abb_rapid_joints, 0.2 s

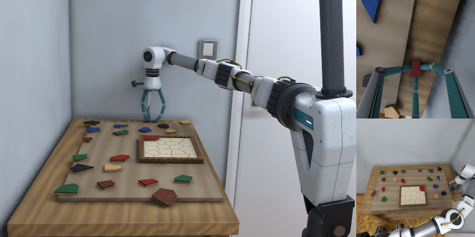R joints 113 80 -91 40 -98 98 -112, 458 -792 14, 0 -2 -100, -32 -95 2, 30, tips 0 -20 199, 19 11 200, -19 11 199. Torso joints 216. Base. Camera 546 936 476, -12 -96 -25, -99 11 4
MoveAbsJ [112.5,80.4,-91.2,40.3,-98.2,97.7,-112.2], vmax, fine, tool0;
g_MoveTo 29.9;
Set_thumb [0.0,-20.4,199.3];
Set_index [18.9,11.3,199.8];
Set_middle [-18.8,10.9,199.4];
Set_torso [216.2];
Set_base [0.0,0.0,0.0];

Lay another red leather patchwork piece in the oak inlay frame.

MoveAbsJ [115.3,79.9,-90.3,40.1,-100.7,100.5,-111.4], vmax, fine, tool0;
g_MoveTo 15.0;
Set_thumb [0.0,-16.4,198.2];
Set_index [13.4,7.6,198.1];
Set_middle [-13.4,7.5,197.9];
Set_base [0.1,0.0,0.0];
